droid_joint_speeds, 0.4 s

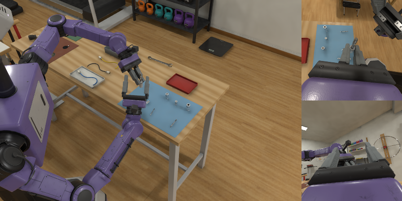R joints 36 8 127 85 14 -41 52, 511 143 266, 19 73 66, 97 -25 0, 81. L joints 121 78 59 115 107 50 -46, 526 223 182, 41 -63 -66, -84 -55 1, 16. Torso joints 692. Camera 490 -774 1030, 6 71 -70, 99 -11 -3

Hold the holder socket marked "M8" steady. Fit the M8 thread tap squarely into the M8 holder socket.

[-0.01, 0.10, 0.02, 0.12, 0.02, 0.04, 0.01, 0.15, -0.01, 0.11, -0.19, 0.04, -0.77, -0.32, 1.08, 1.00, 0.000]
